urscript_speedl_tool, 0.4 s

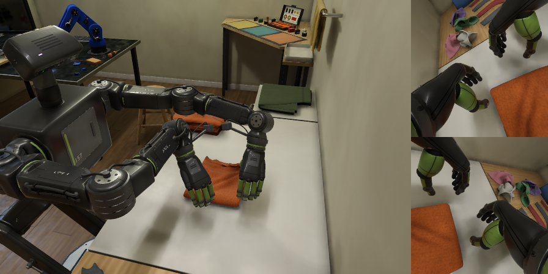R -21 681 692, 6 99 15, 50 10 -86, 50, tips 14 15 124, 22 79 125, 4 79 125, -13 80 122, -28 82 109. L 106 682 714, -11 99 12, 19 -10 98, 49, tips 14 -15 124, 21 -78 125, 4 -79 125, -13 -79 122, -28 -81 109. Base. Camera 776, -1 56 83, 100 2 0

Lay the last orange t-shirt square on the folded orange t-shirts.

speedl(in_tool([0.004, -0.008, -0.001, 0.01, 0.00, 0.00]), a=5) # right
rq_move(122) # right
set_thumb([0.000, 0.000, 0.000]) # right
set_index([0.000, 0.000, 0.000]) # right
set_middle([0.000, 0.000, 0.000]) # right
set_ring([0.000, 0.000, 0.000]) # right
set_little([0.000, 0.000, 0.000]) # right
speedl(in_tool([0.002, 0.007, -0.001, 0.00, 0.00, 0.00]), a=5) # left
rq_move(124) # left
set_thumb([0.000, 0.000, 0.000]) # left
set_index([0.000, 0.000, 0.000]) # left
set_middle([0.000, 0.000, 0.000]) # left
set_ring([0.000, 0.000, 0.000]) # left
set_little([0.000, 0.000, 0.000]) # left
set_base([-0.044, 0.185, -0.294])
